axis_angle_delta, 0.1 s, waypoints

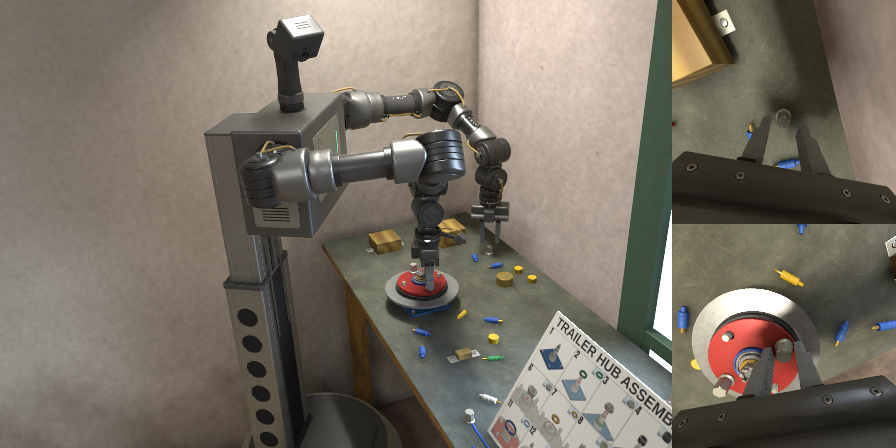R 379 7 99, 0 0 -100, 22 -98 0, 27. L 517 363 52, 0 0 -100, 100 -3 0, 34. Base. Camera 607 -1437 971, -28 86 -43, 96 27 -9

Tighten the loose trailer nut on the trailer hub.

right position: 0.0 0.0 0.1; rotation: 0.01 0.01 1.00 42.8
left position: 0.0 0.0 -0.1; rotation: 0.20 -0.27 -0.94 0.5
